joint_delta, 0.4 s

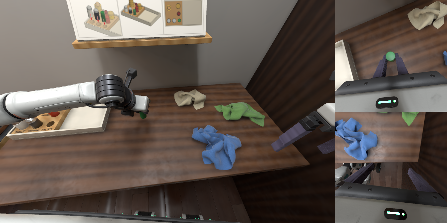R joints -2 127 -7 125 118 -63 26, 328 -388 958, 0 0 -100, 0 -100 0, 128. L joints 74 43 -82 120 -129 83 70, 506 140 892, 50 -6 -86, -11 -99 1, 29. Torso joints 337. Base. Head 3 49. Camera 148 4 1303, 66 3 -75, 5 -100 0

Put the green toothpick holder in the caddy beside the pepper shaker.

R498500501500499501501500 L494624510594510532571482 B500500500 E500499
